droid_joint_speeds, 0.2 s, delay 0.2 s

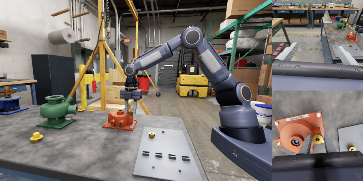R joints -4 38 -39 78 5 62 96, 506 -414 914, -1 0 -100, -83 56 1, 34. L joints 40 -38 -16 124 56 80 75, 274 298 1201, 84 -48 -24, -51 -86 -7, 110. Torso joints 479. Base. Camera 682 234 1145, -30 -94 -17, -95 30 2

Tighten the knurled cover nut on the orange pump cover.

[0.30, -0.10, 0.48, 0.01, -0.32, -0.01, -1.86, 0.69, 0.00, 0.00, 0.00, 0.00, 0.00, 0.00, 0.00, 0.00, 0.000, 0.000, 0.000, 0.00]
